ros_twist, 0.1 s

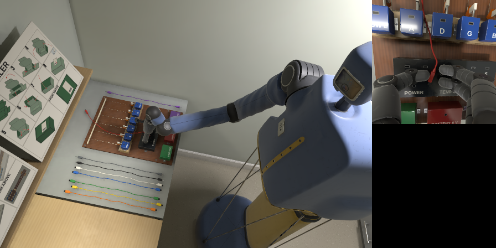R 686 -345 46, 12 -12 -99, -15 -98 10, 19, tips 0 -21 159, 15 19 160, -15 21 160. Base. Camera 615 561 1557, -9 -55 -83, -99 -3 12

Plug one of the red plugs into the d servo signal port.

twist: {linear: {x: 0.000, y: 0.000, z: 0.000}, angular: {x: 0.00, y: 0.00, z: 0.00}}
gripper: {position: 0.019}
thumb: {thumb_x: 0.000, thumb_y: 0.000, thumb_z: 0.000}
index: {index_x: 0.000, index_y: 0.000, index_z: 0.000}
middle: {middle_x: 0.000, middle_y: 0.000, middle_z: 0.000}
cmd_vel: {linear: {x: 0.000, y: 0.000}, angular: {z: 0.00}}
